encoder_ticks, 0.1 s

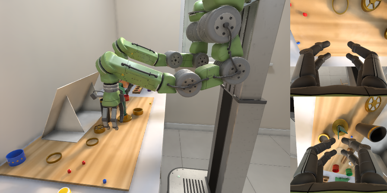R joints -24 -3 86 29 58 -146 61, 502 -9 977, 0 0 -100, 93 37 0, 14, tips 18 -15 147, 18 15 147, -18 13 146, -18 -13 146. L joints 10 -24 86 50 122 146 -159, 468 265 925, 0 0 -100, -2 -100 0, 43, tips 19 30 146, 18 -30 147, -18 -30 147, -18 30 146. Torso joints 714. Base. Camera 241 830 1260, 15 -93 -34, -99 -15 -2
1774,2012,3029,2377,2711,391,2740,14,18,-15,147,18,15,147,-18,13,146,-18,-13,146,2160,1770,3025,2618,3433,3705,236,43,19,30,146,18,-30,147,-18,-30,147,-18,30,146,714,0,0,2048

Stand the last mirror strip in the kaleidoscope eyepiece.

1823,2066,3026,2330,2718,383,2761,16,18,-15,147,18,16,147,-18,15,147,-18,-15,147,2160,1771,3024,2617,3433,3705,237,44,19,30,146,18,-30,147,-18,-30,146,-18,30,146,714,0,0,2048
